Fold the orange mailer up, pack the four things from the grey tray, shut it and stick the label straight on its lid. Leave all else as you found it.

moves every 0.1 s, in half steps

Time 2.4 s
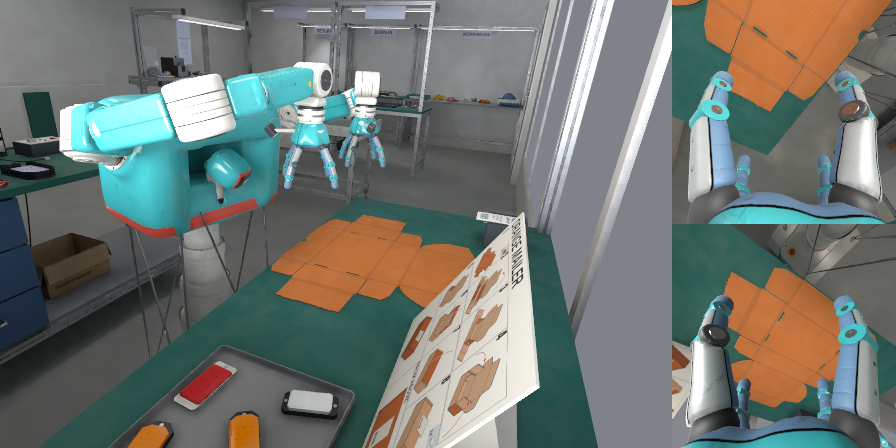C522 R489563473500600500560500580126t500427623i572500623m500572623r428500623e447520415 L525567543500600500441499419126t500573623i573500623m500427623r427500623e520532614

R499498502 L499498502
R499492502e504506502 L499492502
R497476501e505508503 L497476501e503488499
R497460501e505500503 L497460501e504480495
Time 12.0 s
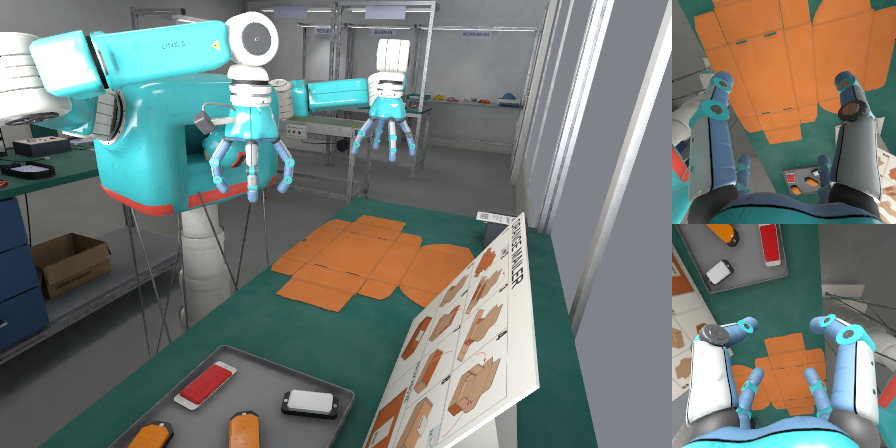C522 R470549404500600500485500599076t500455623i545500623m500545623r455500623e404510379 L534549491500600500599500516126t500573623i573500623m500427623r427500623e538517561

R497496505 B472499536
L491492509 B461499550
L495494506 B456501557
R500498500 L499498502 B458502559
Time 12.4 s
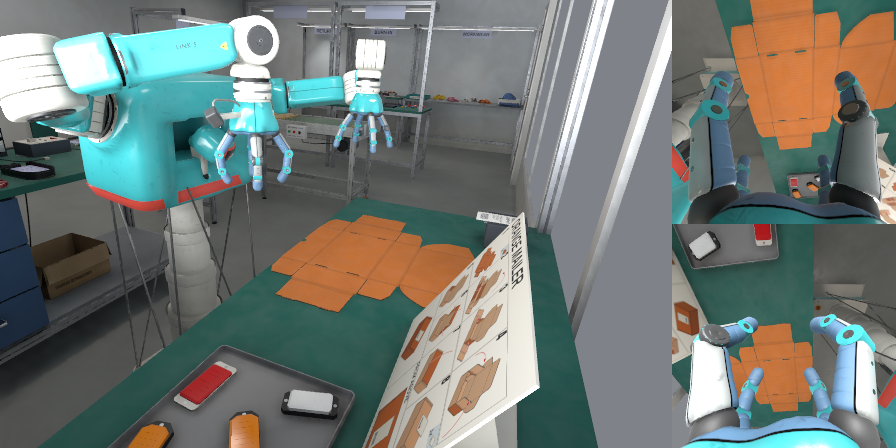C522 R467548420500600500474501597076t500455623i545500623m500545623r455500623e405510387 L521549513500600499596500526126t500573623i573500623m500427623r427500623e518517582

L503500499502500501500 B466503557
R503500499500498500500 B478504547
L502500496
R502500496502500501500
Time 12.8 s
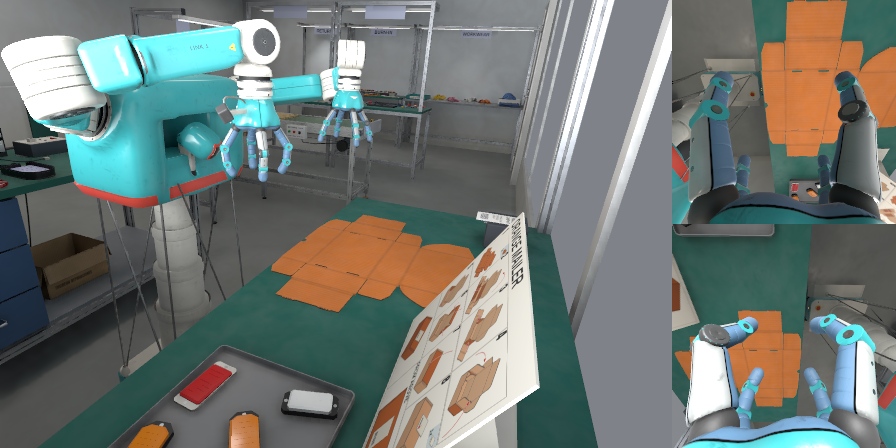C522 R468548431501600499464501593076t500455623i545500623m500545623r455500623e410510392 L512549529500600500593500536126t500573623i573500623m500427623r427500623e502517598

L504500497
L497496496
hold
hold
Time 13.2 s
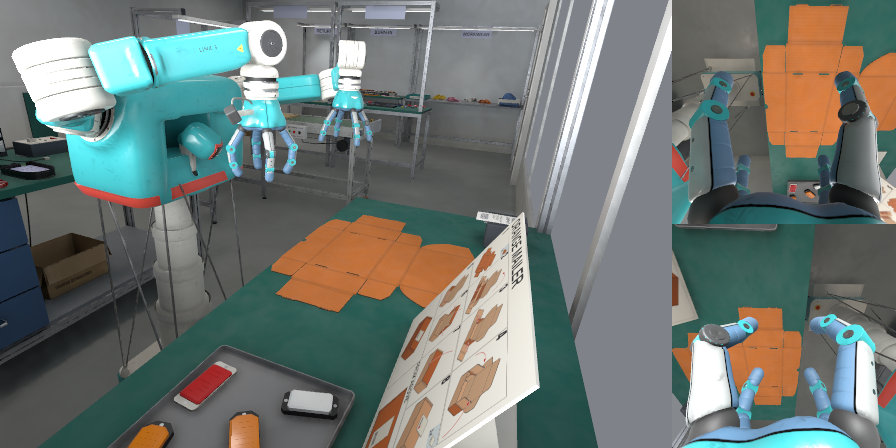C522 R469548432500600500463500593076t500455623i545500623m500545623r455500623e411510392 L512549530500600500593500537126t500573623i573500623m500427623r427500623e502517599

R501498498
hold
hold
hold
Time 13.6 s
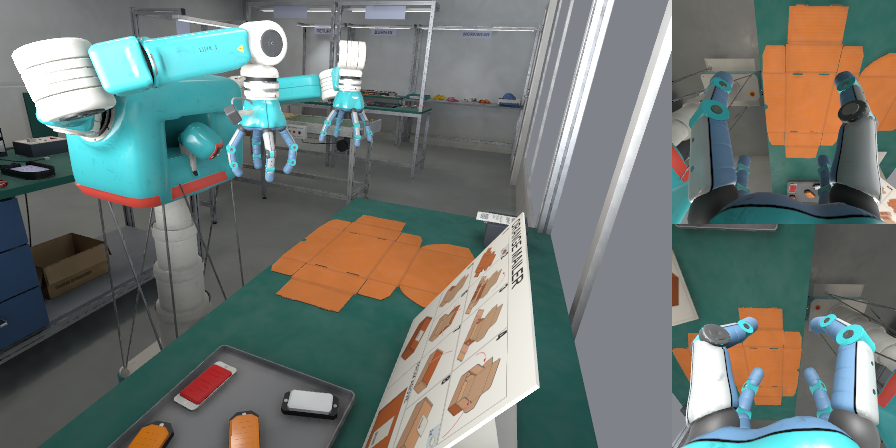C522 R469548432500600500463500593076t500455623i545500623m500545623r455500623e411510392 L512549530500600500593500537126t500573623i573500623m500427623r427500623e502517599

R532536507498500495500 L532534511498500495500t500493500i493500500m500507500r507500500e496498518 B500500500
R565574513495502491500 L567572521495500491500t500488500i488500500m500512500r512500500e494516535
R576588517494502488500e528524516 L582584528494500490500t500489500i489500500m500511500r511500500e496534531
R576586517495502487500e543544525 L580584527494500488500t500491500i489500500m500511500r511500500
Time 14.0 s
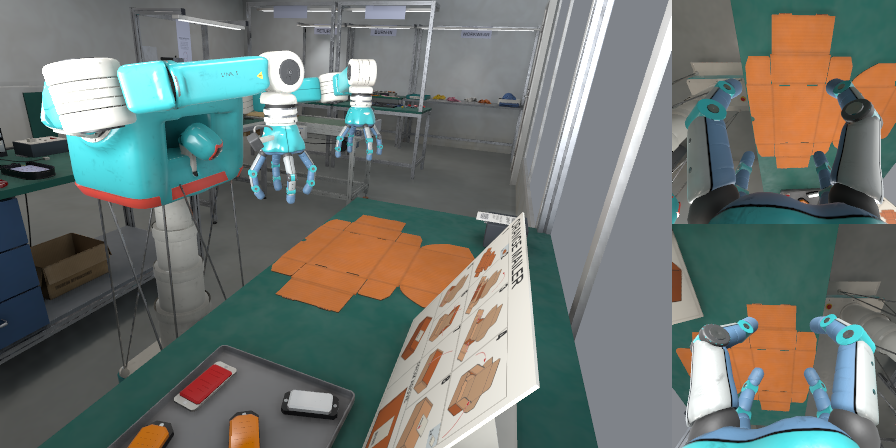C522 R481562434506600498464504593076t500455623i545500623m500545623r455500623e417515396 L525562534505600497593497537111t500562623i562500624m500438624r438500624e501520604

R573584515494500488500 L576582526495500487500t500494500i489500500m500511500r511500500
R573586515494500488500 L579582525494500486500t500495500i489500500m500511500r511500500e498556513
R573586515494502488500 L578584526494500488500t500495500i489500500m500511500r511500500
R568578515494502488500 L574576527494500488500t500494500i496500500m500504500r504500500
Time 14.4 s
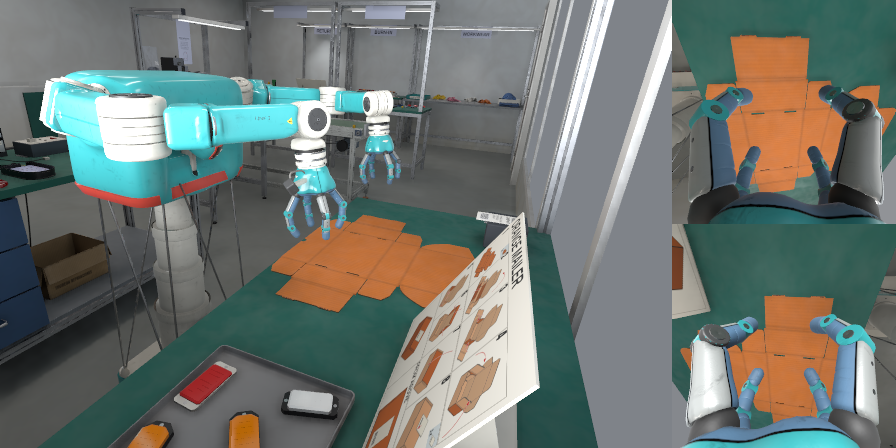C522 R498582437513599494465511593076t500455623i545500623m500545623r455500623e428528404 L542581540513599494592490537091t500555624i550500623m500450624r450500623e500531607

R554562513496500489500 L559560520496500489500t500493500i496500500m500504500r504500500
R540546508497500492500 L541546515497500492500t500492500i497500500m500503500r503500500
R522524504 L523524509t500497500i488500499m500512499r512500499
Lt500501500i498500500m500502500r502500500
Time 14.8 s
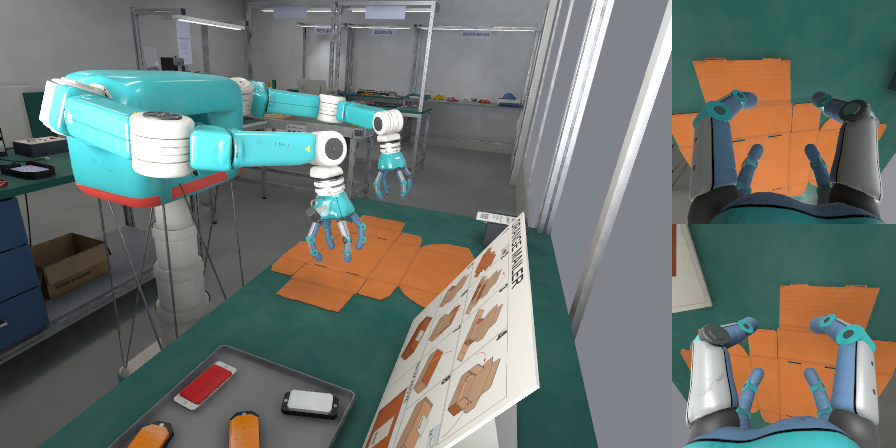C522 R507593439518598491466515593076t500455623i545500623m500545623r455500623e433534411 L553592543519598492592486537077t500547624i544500623m500456623r456500623e500537607

R497496501 L498496499t500499499i496500499m500504499r504500499
Lt500497500i504500500m500496500r496500500
Lt500497500
hold
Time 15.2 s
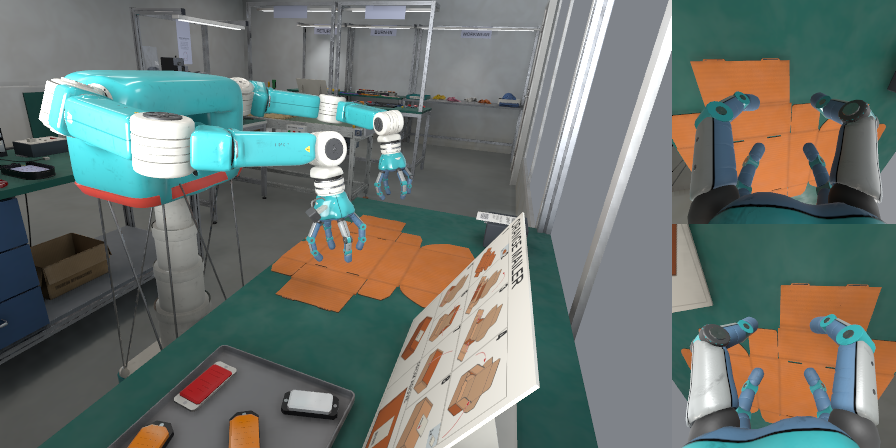C522 R507593439519598491466515593076t500455623i545500623m500545623r455500623e433534411 L553592543519598492592485537075t500546623i543500623m500458623r457500623e500537607

R498496499
hold
hold
hold
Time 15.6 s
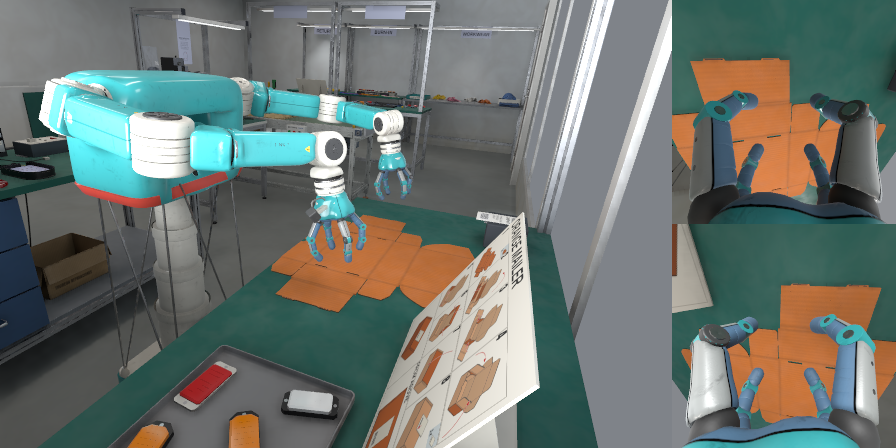C522 R507593438519598491466515593076t500455623i545500623m500545623r455500623e433534410 L553592543519598492592485537076t500545623i545500623m500455623r455500623e500537607

R517514484494500484500 L523514498494500486500
R536530466488500470500 L549530495487500472500
R542538463485500466500 L559540493485500466500
R542538463485500466500e492520494 L559540493483500465500
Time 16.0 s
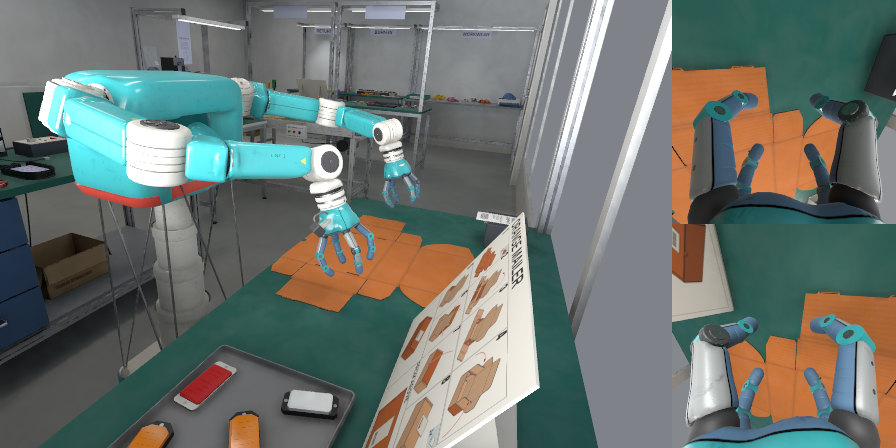C522 R514598432535592484469527591076t500455623i545500623m500545623r455500623e431538409 L562598542535592485588473538076t500545623i545500623m500455623r455500623e499541608

R536546466486500469500 L551548496484500468500
R530552470489500472500 L542554496489500472500
R517550484493500483500 L526550497493500483500
R504542495 L509542500497500492500
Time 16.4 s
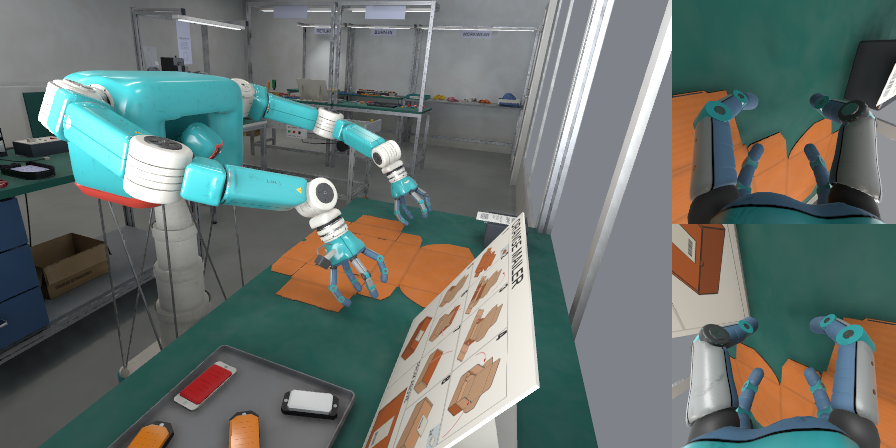C522 R521610426552582477476540588076t500455623i545500623m500545623r455500623e430545410 L572609540551583477582460541076t500545623i545500623m500455623r455500623e497550607

R499530502 L499530502
R497522501 L496522503
L497510501
R497510501500502500500
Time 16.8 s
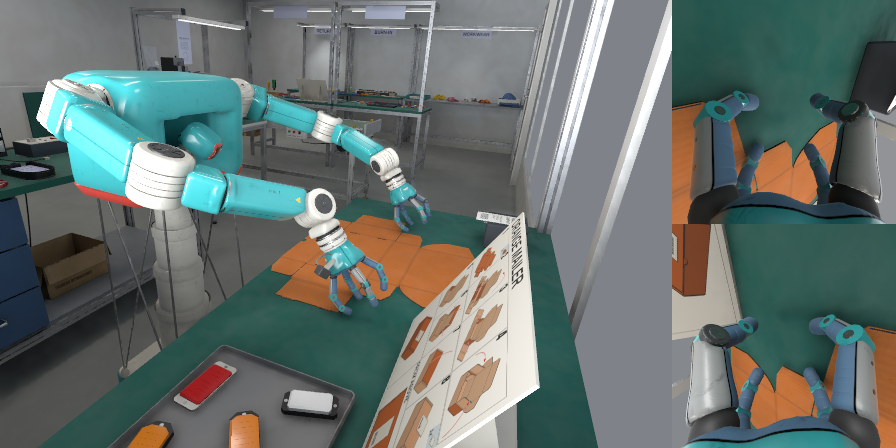C522 R521614426553582476476541588075t500455623i543500622m500544623r455500623e431547411 L572613541553581477582459541076t500545623i543500623m500456623r455500623e497552606

hold
R498510499500500500500i502500501m500502501 Li502500501
hold
R497510501i503500501 L496508500i503500501
R491508509m500503501 L486508498
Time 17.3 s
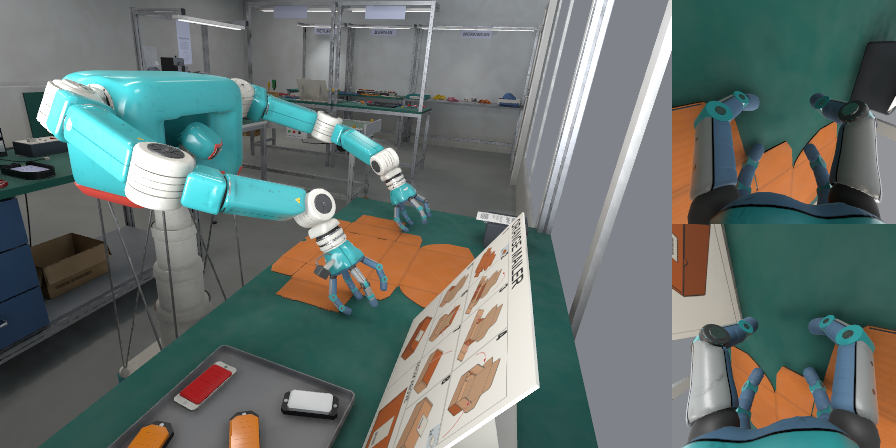C522 R521614426553582476477541588075t500455623i543500623m500543623r455500623e430548411 L572613541553582477582459540075t500545623i543500623m500456623r455500623e497552606

R481506517i504500501 L473506496
R472506517m500505501 L464506501i505500501
R464506511i506500501m500506501 L462506506i506500501m500497501
R453506506i507500501m500507501 L452506508499498502500i507500501m500496501
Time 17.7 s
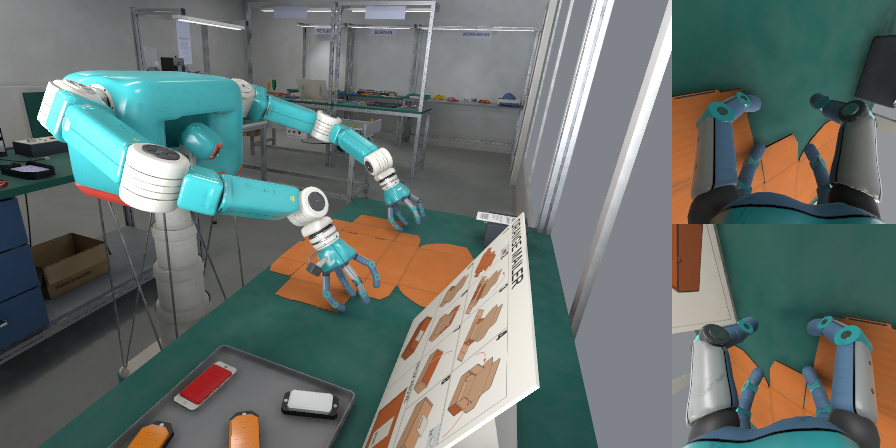C522 R517614429553581476477541588073t500455623i541500623m500541623r455500623e428548408 L566614541553581476581458540073t500545623i541500623m500458623r455500623e495553610

R441506503i508500501m500508501 L437506505i508500501
R433506497 L431506500i509500501m500494500
R431508491i509500501m500508500 L429506495i510500501m500493500e490502522
R430508484501498503500m500508500 L426506489i510500500e493502514
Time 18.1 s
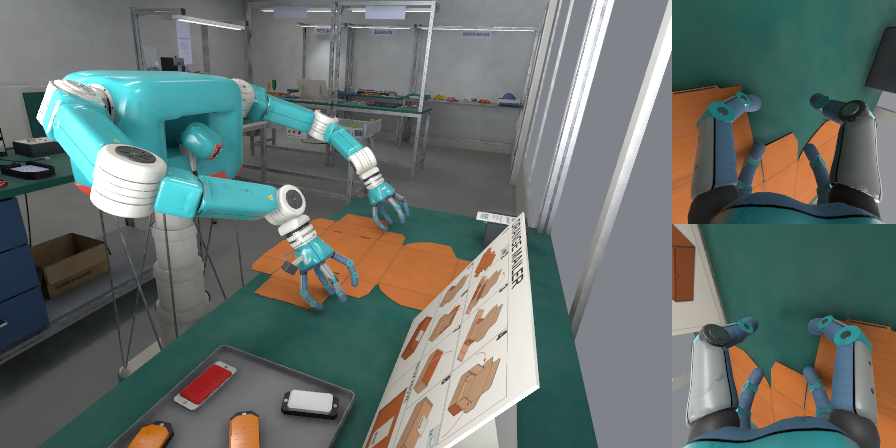C522 R505613429554581476477541588074t500455623i542500623m500543624r455500623e421547400 L553614540554581476581458541074t500545623i542500623m500457623r455500623e493553616

R426508478m500508500 L424506483501498503500i511500500e494508508
R423508472i510500500m500508500 L421508475m500494500e494518499
R422510469 L421508471i510500500m500494500
R438510472i510500500 L435508473m500494500
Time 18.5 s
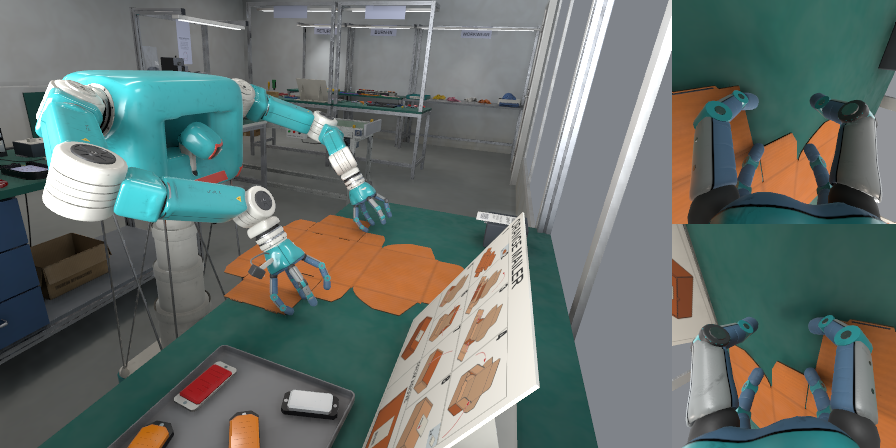C522 R491613424554581477476540588077t500455623i543500624m500545623r455500623e409545391 L540613536554581477581458541075t500545623i544500623m500456623r455500623e492555617

R457510479498500504500i510500500m500506500 L456508481m500494500
R476510486 L474508490
R486510491i510500500
Rm500505500
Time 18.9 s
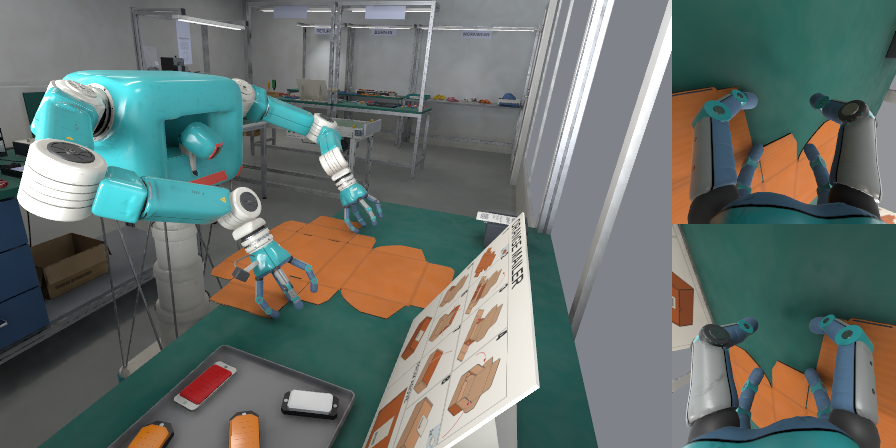C522 R485613421553581477476540588078t500455623i544500623m500546623r455500623e405544389 L533613533554581477581458541076t500545623i546500623m500455623r455500623e492556616

hold
R494504499t500503500i502500500m500499500r503500500 L492504498
R505474509501500507500t500504500i496500500m500495500r505500500 L486474493
R519442525505498513500t500511498i484500497m500484498r516500498 L473444487i507500501
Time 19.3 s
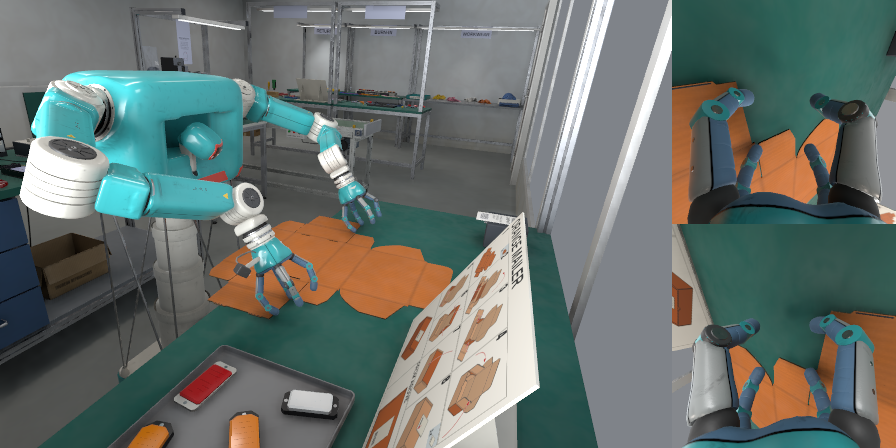C522 R486610422550584478475538589072t500458623i543500623m500544623r459500623e406543389 L531610532553582477581459541080t500545623i551500623m500452623r455500623e492555616

R535440552508498521500t500518496i472500493m500473494r526500494 L447444481i499500500m500501500
R541468575510500529500t500498500i502500500m500501500r497500500 L418472476i494500500m500504500
R545484586513500533500r489500502 L409488472500498500500i493500500
R545488586515500534500i515500503 L407494471
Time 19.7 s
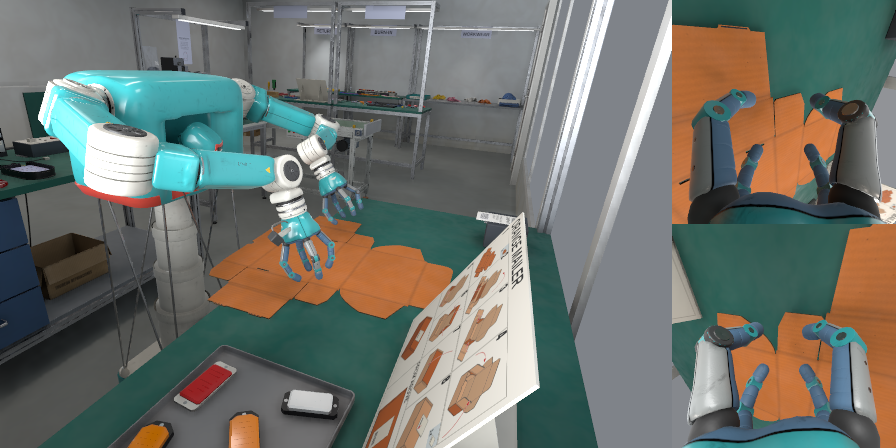C522 R495604439531594487467524591064t500460623i538500623m500538623r463500623e422538399 L514604526553582477581459543077t500545623i547500624m500454623r455500623e494556612

R544490588515500534500 L406494470
R544490588513500533500 L407494473
R545492586513500533500 L407496473501498503500
R542492580514500531500 L407496471
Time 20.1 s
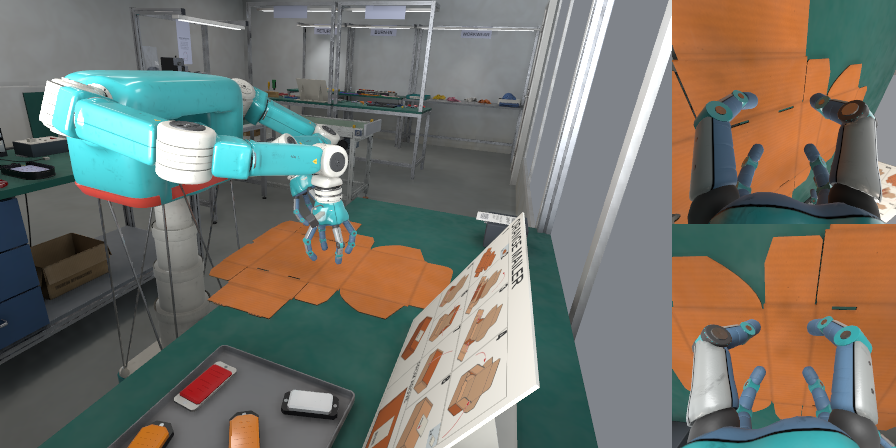C522 R504602458505600497463504593070t500458623i541500623m500542623r459500623e438539420 L493603520553582478581460543077t500545623i545500624m500455623r455500623e494564600

R525494550509500518500 L407494471
L413496474
L444496482
hold
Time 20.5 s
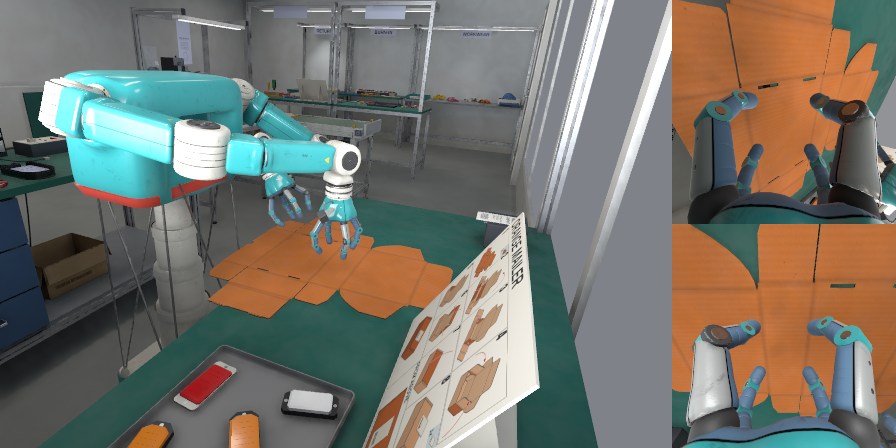C522 R506602462500600500463500593070t500458623i541500623m500542623r459500623e443539429 L478603515553582478581459543077t500545623i545500624m500455623r455500623e491571585

hold
R498498499500500500500
R498498499 B499500500
B490500500
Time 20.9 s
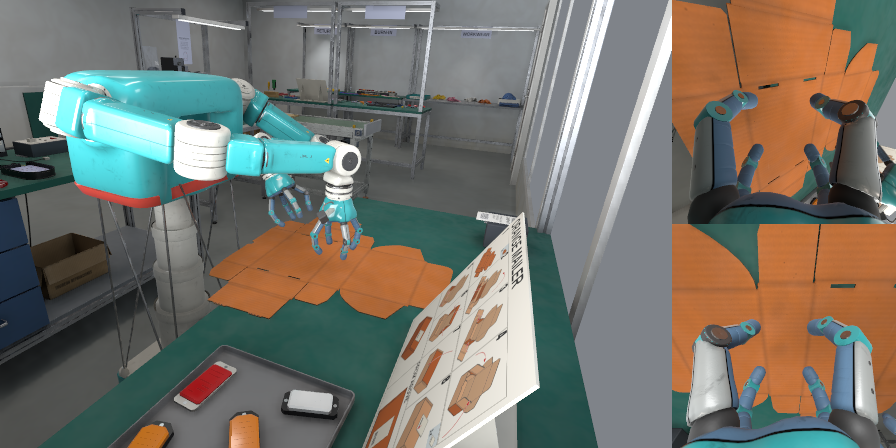C522 R506602462500600500463500593070t500458623i541500623m500542623r459500623e442539429 L478603515553582478581460543077t500545623i545500624m500455623r455500623e491571585

B475500500
B463500501
B458500502
B462500502
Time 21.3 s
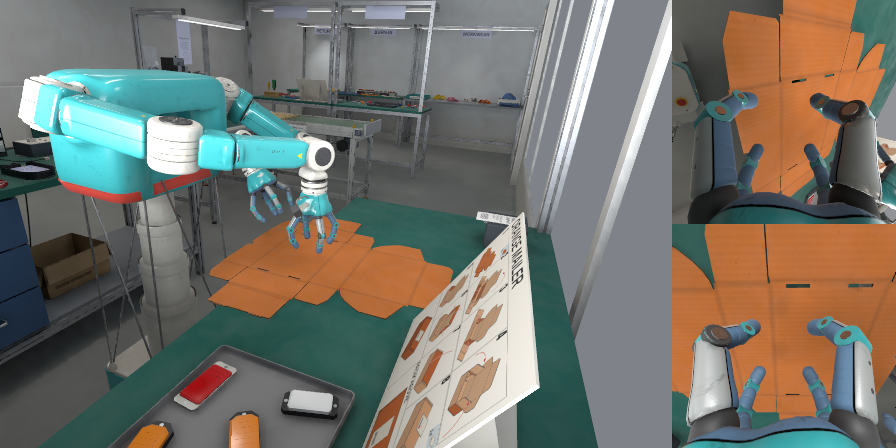C522 R492602468500600500463500593070t500458623i541500623m500542623r459500623e429539435 L464602521553582478581459543077t500545623i545500624m500455623r455500623e478571591

B474500502
hold
R503500499
hold
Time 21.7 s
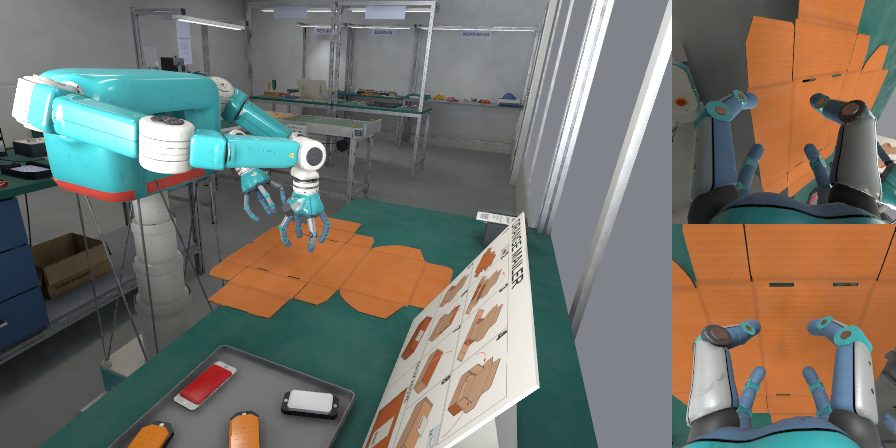C522 R488602471500600500463500593070t500458623i541500623m500542623r459500623e423539437 L460603523553582478581460543077t500545623i545500624m500455623r455500623e472571594

hold
hold
hold
hold
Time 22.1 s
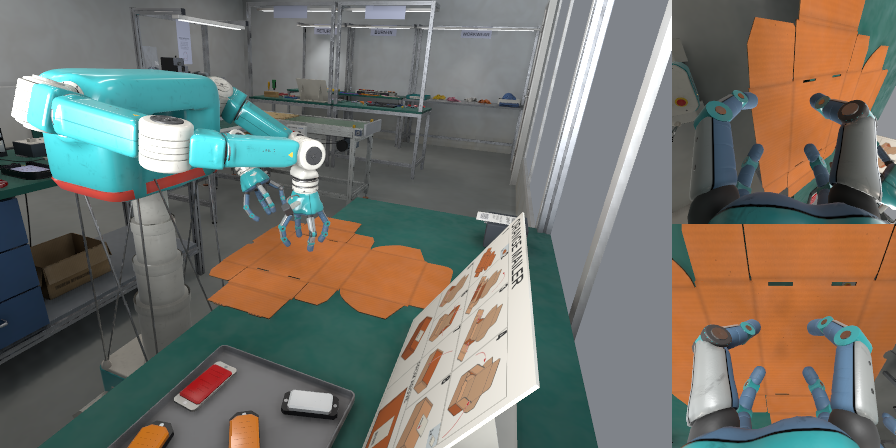C522 R487602471500600500463500593070t500458623i541500623m500542623r459500623e423539438 L459603524553582478581460543077t500545623i545500624m500455623r455500623e472571594

hold
hold
hold
R501528503 L496528498497496501500 B500500500
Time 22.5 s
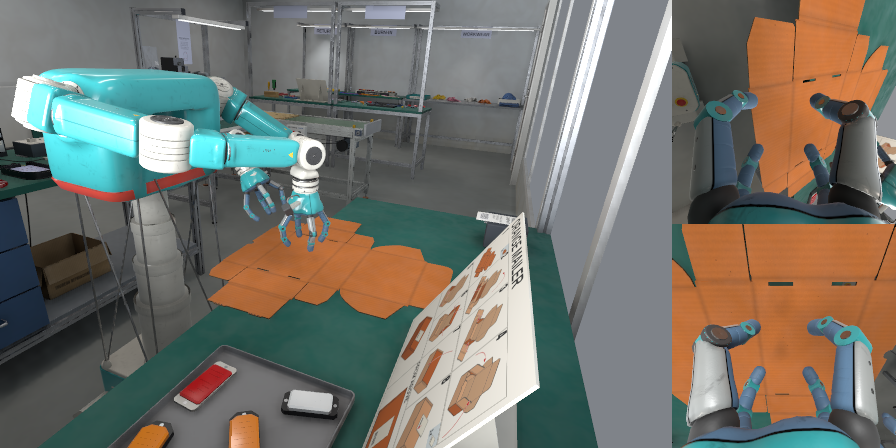C522 R487603471500600500463500593070t500458623i541500623m500542623r459500623e423539437 L459603523553582478580460544077t500545623i545500624m500455623r455500623e472571594

R501556507500502500500 L495554497495494502500
R500556509 L495556497494494504500
R500542504500502500500 L496546498495494502500
R500532504 L495536497496496500500
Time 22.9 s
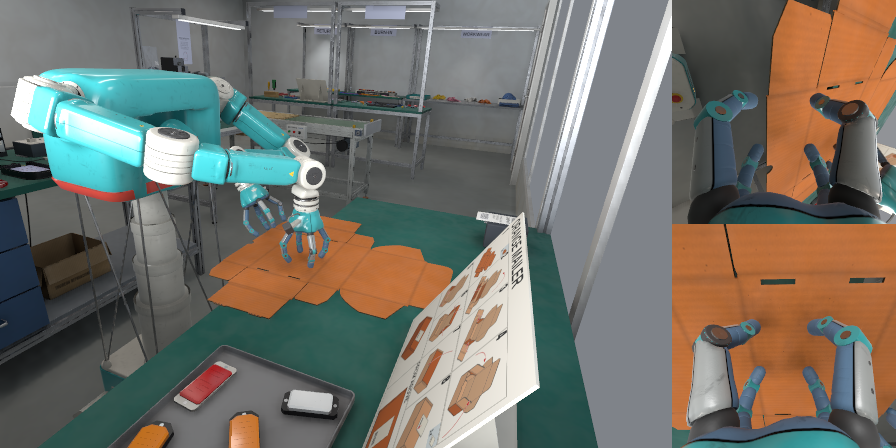C522 R487615472500600500464500593070t500458623i541500623m500542623r459500623e423546441 L458616523553582477579463549077t500545623i545500624m500455623r455500623e468576597

R498524504 L495526497496496500500
R500518504 L498514499
R500512500
R500512500500502500500
